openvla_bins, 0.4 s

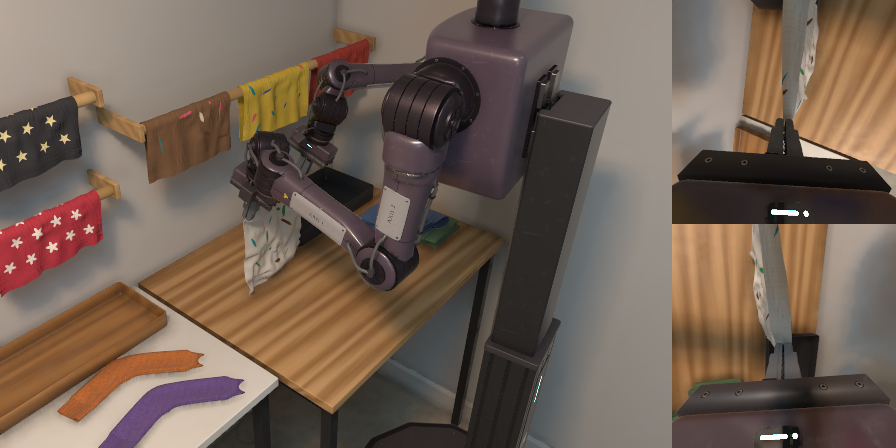R -93 -121 1595, -38 71 59, -79 -58 18, 1. L -198 -24 1440, -30 63 72, 80 58 -18, 2. Base. Camera 1822, 3 -84 -54

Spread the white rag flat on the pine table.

155 155 124 125 132 122 0 155 155 124 124 132 122 0 128 128 128
